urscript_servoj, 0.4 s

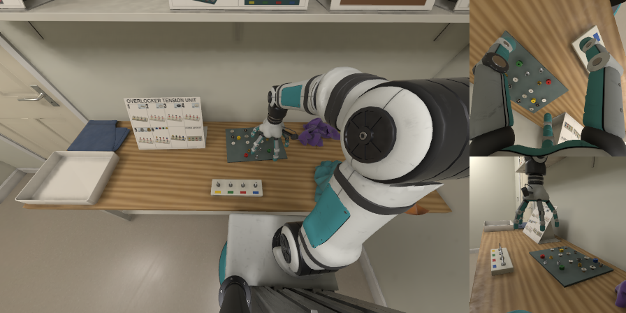R joints -7 6 119 0 55 -82, 485 56 210, 0 0 -100, 1 100 0, 157, tips 0 -86 147, 82 -26 147, 51 70 147, -51 70 147, -82 -26 147. Torso joints 668. Camera 13 190 782, 57 3 -82, 5 -100 0
servoj([-0.1293, 0.1010, 2.0812, -0.0022, 0.9608, -1.4301])
rq_move(2)
set_thumb([0.000, -0.086, 0.147])
set_index([0.082, -0.026, 0.147])
set_middle([0.051, 0.070, 0.147])
set_ring([-0.051, 0.070, 0.147])
set_little([-0.082, -0.026, 0.147])
set_torso([0.668])

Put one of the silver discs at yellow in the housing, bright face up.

servoj([-0.1236, 0.1383, 2.0303, 0.0043, 0.9716, -1.3769])
rq_move(51)
set_thumb([0.000, -0.073, 0.147])
set_index([0.066, -0.022, 0.147])
set_middle([0.041, 0.056, 0.147])
set_ring([-0.041, 0.056, 0.147])
set_little([-0.066, -0.022, 0.147])
